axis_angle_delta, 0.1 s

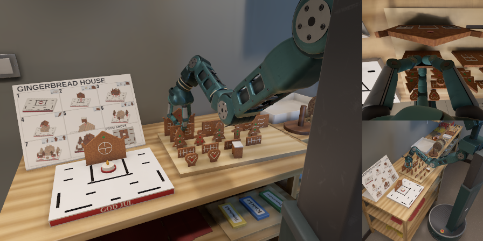R 580 245 79, 0 0 -100, -22 -98 0, 7, tips 0 -11 152, 7 4 153, -14 8 153. Base. Camera -325 243 448, 93 0 -36, -1 -100 -2

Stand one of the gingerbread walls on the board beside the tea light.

position: 0.0 0.0 0.1; gripper: 0.0; thumb: 0.0 1.0 -0.5; index: -1.3 -0.7 -0.9; middle: 1.5 -0.9 -0.8
base: 0.0 0.0 0.0
